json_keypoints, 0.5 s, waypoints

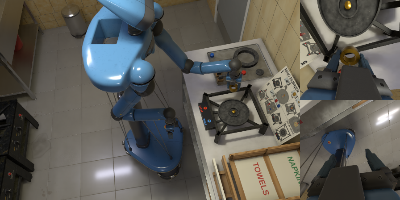R 194 -215 73, 0 0 -100, 0 -100 0, 94. L 592 89 166, 9 -2 -100, -97 24 -9, 57. Base. Camera 351 -1021 1716, -17 53 -83, 98 12 -12
{"right": {"points": [194.4, -215.3, 193.5, 194.3, -158.0, 73.6, 194.2, -272.0, 73.3]}, "left": {"points": [581.5, 91.5, 285.3, 555.0, 98.3, 162.3, 629.1, 80.2, 169.2]}, "base": [0.0, 0.0, 0.000]}

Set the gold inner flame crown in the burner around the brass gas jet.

{"right": {"points": [194.6, -215.3, 193.8, 194.6, -157.9, 74.0, 194.5, -271.9, 73.6]}, "left": {"points": [597.4, -38.1, 265.2, 567.5, -24.1, 145.1, 627.9, -52.1, 145.3]}, "base": [0.1, -0.3, -0.001]}
